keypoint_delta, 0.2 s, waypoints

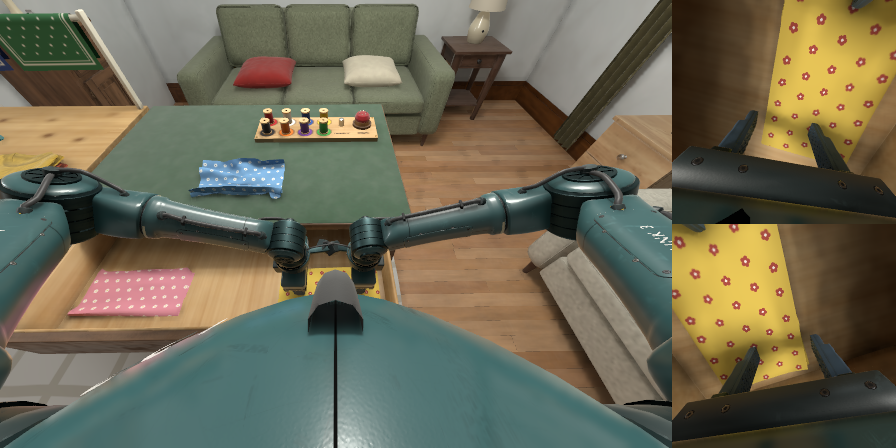R 56 555 272, 0 99 16, 0 -16 99, 70. L -86 552 268, -1 99 17, 1 17 -99, 70. Base. Head 0 52. Camera 1238, 0 79 62, 100 0 0

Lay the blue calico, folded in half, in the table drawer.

R500497500 L500498500500500500500500500 B500500500
